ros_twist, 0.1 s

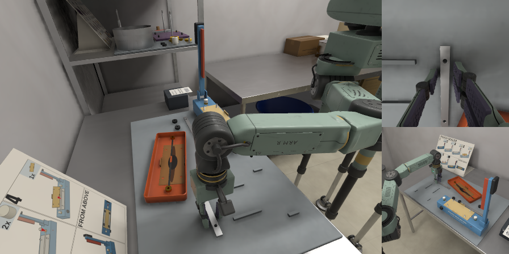R 718 393 829, 0 0 -100, 96 27 0, 28. Base. Camera 749 674 1281, 2 -84 -55, -100 2 -6

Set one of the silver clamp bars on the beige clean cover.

twist: {linear: {x: 0.000, y: 0.000, z: 0.000}, angular: {x: 0.00, y: 0.00, z: 0.00}}
gripper: {position: 0.000}
cmd_vel: {linear: {x: 0.000, y: 0.000}, angular: {z: 0.00}}
